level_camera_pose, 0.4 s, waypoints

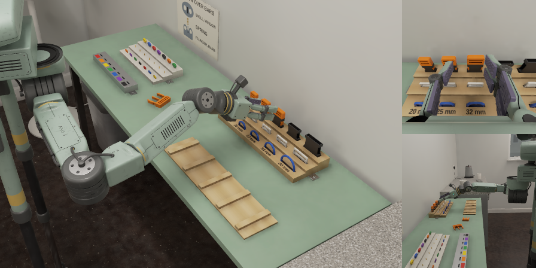R 185 796 1189, 77 41 49, 53 0 -84, 58. Base. Camera 901, 0 60 80, 100 0 0
R546699547577541549553500416058 B500500500

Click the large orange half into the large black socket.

R527700552545576546572500431058
